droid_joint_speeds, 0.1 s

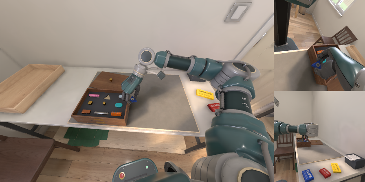R joints 90 51 -87 110 123 -73 -60, 414 -70 119, 0 -1 -100, -43 90 0, 23, tips 15 29 124, 23 67 125, 6 66 125, -10 42 56, -22 42 51. Torso joints 576. Base. Head -14 49. Camera 129 -23 514, 63 -16 -76, -25 -97 0

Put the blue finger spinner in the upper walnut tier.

[-0.02, -0.57, 0.02, -0.43, -0.19, 0.25, 0.41, 0.91, 0.000, 0.000, 0.000, 0.000, 0.000, 0.000, 0.000, 0.000, 0.000, 0.000, 0.000, 0.000, 0.000, 0.000, 0.000, 0.000, 0.000, 0.000, 0.00, 0.00, 0.00]
